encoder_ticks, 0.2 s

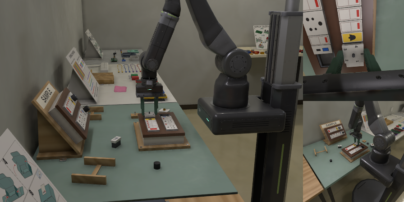R joints -2 41 116 0 23 -88, 399 -54 87, 0 0 -100, 100 -1 0, 44. Torso joints 506. Base. Camera 552 1292 544, -11 -95 -29, -99 12 -1
2028,2517,3371,2051,2306,1045,44,506,0,0,2048

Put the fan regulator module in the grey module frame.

2027,2521,3372,2051,2301,1046,34,506,0,0,2048
